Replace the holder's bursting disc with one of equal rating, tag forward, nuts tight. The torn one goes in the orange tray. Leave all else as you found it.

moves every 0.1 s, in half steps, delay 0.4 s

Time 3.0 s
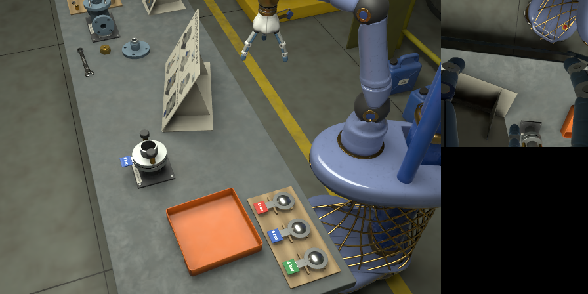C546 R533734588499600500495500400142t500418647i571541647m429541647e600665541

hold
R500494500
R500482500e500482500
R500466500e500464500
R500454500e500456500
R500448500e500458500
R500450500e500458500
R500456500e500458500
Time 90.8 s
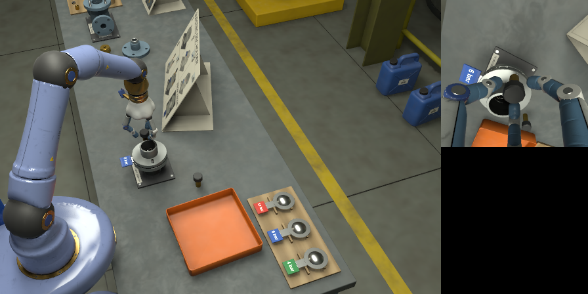C546 R434769524499600500598501519041t500472647i525514647m475514647e405661462

R500500500499614499500
R500500500499614499500
R500500500500616500500
R501500499500614500500
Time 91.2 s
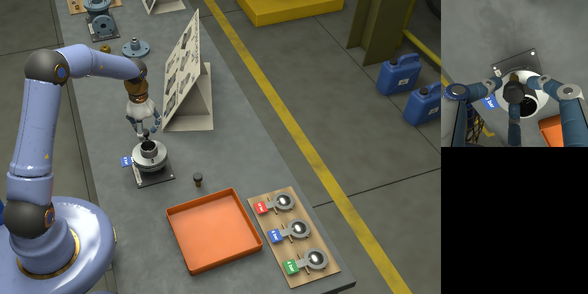C546 R434769523499600500572501430041t500472647i525514647m476514647e398662465

R501500499499614499500e464514517
R500500500499590499500
R497498500500544500500
R500500500500512500500
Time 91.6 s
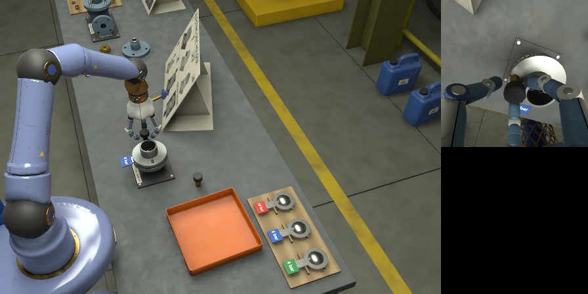C546 R434769523499600500495500400041t500472647i525514647m475514647e392664468

hold
R500500500
Rt500505500i495497500m505497500
hold
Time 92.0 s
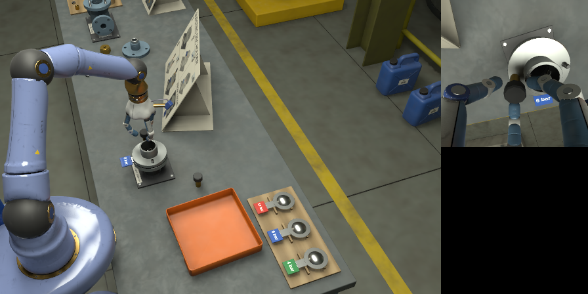C546 R434769523499600500455500411041t500472647i525514647m476514647e388666470

Rt500505500i495497500m505497500
Rt500505500i495497500m505497500
Rt500505500i495497500m501499500
Rt500503499i495498498m505497498
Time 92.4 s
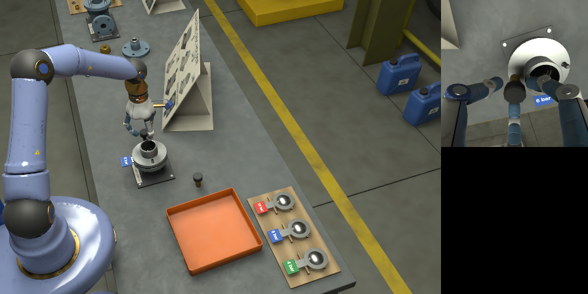C546 R434769523499600500455500411036t500475647i523513647m478513647e388666470

Rt500509496i487493493m514492493
Rt500515492i480489488m521488488
R500500500500474500500i481489489
R500498500500428500500
R500498500500396500500m521489489
R500498500500386500500t500516493i479488488m523488487
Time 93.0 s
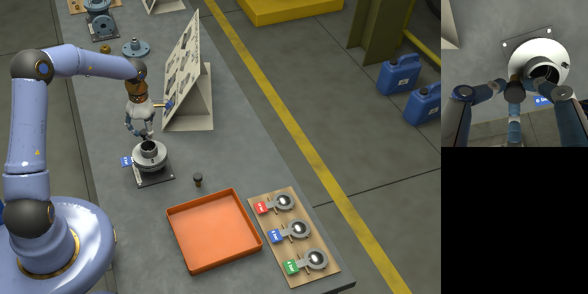C546 R434769523499600500455500411027t500479647i518511647m481511647e388666470

R500498500501386501500
R501498499501384501500
R501498499500384500500m523487487
R500498500500384500500
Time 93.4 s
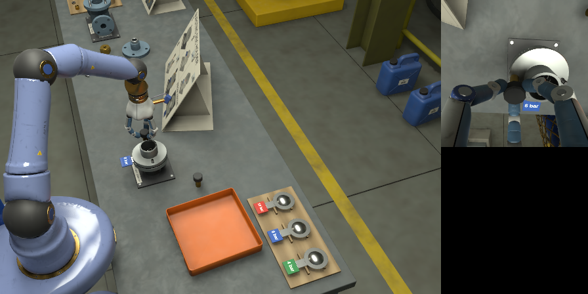C546 R434770523500600500498500400026t500480646i518510646m481510647e391664468

R500498500501384501500
R501498499501384501500
R501498499500386500500
R500498500499386501500
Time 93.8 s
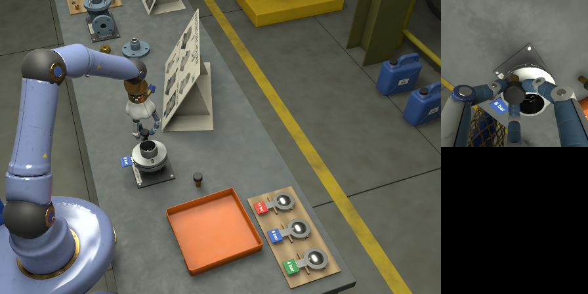C546 R434769523500600500574500433026t500479646i518510646m481510647e397662465

R501498499499384501500
R501498499500384500500
R500496500500384500500
R500498500499384501500
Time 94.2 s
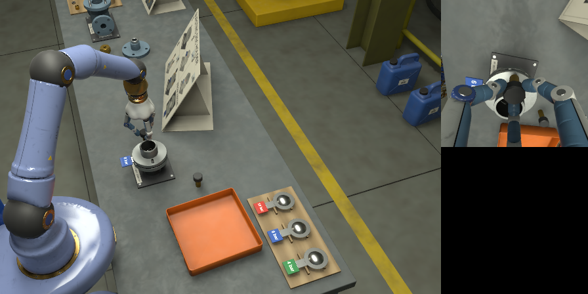C546 R433769523500600500597500523026t500479646i518510646m481510647e405661462

R501498501499384501500
R501496501500386503500
R500496500500386503500e523502490
R500498500500384500500t500517491i480488488m523489487
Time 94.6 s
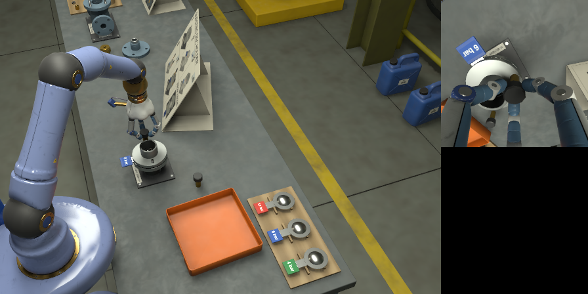C546 R433769523500600500556500583026t500479646i518510646m481510647e409661460

R500498500500384500500
R501496501499386501500
R501496501499386501500
R499496501501384501500
